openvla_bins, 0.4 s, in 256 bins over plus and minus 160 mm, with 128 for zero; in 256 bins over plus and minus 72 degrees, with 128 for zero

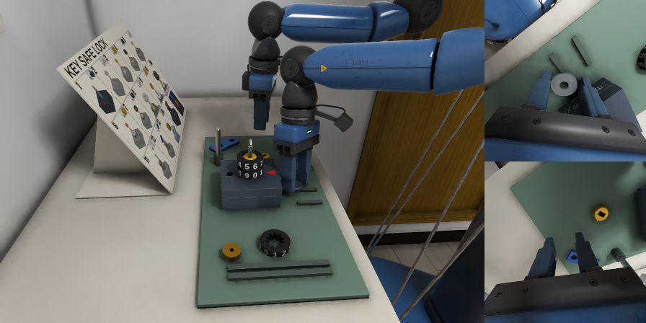R 46 -98 776, -1 83 55, -21 54 -82, 34. L 108 40 657, 1 94 33, -65 26 -71, 45. Base. Camera 426, 1 -83 -55

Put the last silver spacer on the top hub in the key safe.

128 128 128 128 128 128 91 128 126 127 128 128 128 75 128 128 128
